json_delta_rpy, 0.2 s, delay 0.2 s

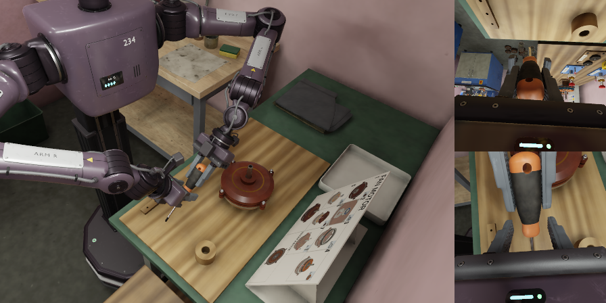R 419 -8 158, 0 67 -74, 100 0 -1, 52. L 420 22 189, 0 -71 -71, 100 0 0, 33. Base. Camera 865 -371 924, -45 53 -72, 70 71 8

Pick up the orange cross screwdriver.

{"right": {"position": {"x": -0.1, "y": -16.0, "z": 17.9}}, "left": {"grip": 0.21}}
